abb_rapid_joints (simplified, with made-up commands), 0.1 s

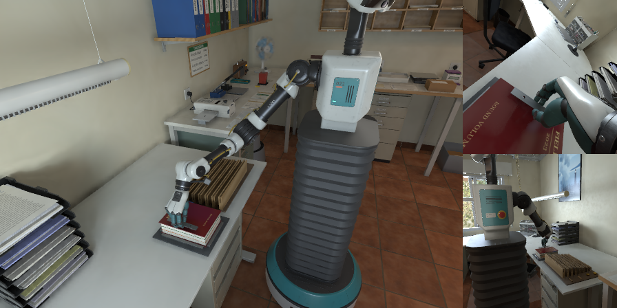R joints 21 35 59 49 -49 -27, 507 -519 97, 3 0 -100, 100 5 3, 14, tips 15 32 124, 23 62 125, 6 61 124, -10 41 57, -21 39 53. Torso joints 439. Base. Camera 1108 -7 864, -78 -36 -51, -40 92 -4
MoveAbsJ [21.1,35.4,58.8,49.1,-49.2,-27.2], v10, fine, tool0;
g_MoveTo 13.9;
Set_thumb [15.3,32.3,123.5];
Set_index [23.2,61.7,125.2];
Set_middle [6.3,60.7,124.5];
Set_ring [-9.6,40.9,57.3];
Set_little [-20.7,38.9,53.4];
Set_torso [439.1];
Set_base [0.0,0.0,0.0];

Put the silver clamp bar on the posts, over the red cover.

MoveAbsJ [21.4,35.2,58.2,49.2,-48.9,-27.6], v30, fine, tool0;
g_MoveTo 0.2;
Set_thumb [16.0,40.8,121.2];
Set_index [22.6,57.6,124.0];
Set_middle [6.0,55.7,122.5];
Set_ring [-9.8,40.6,57.8];
Set_little [-20.6,39.7,53.3];
Set_base [0.1,0.0,0.0];
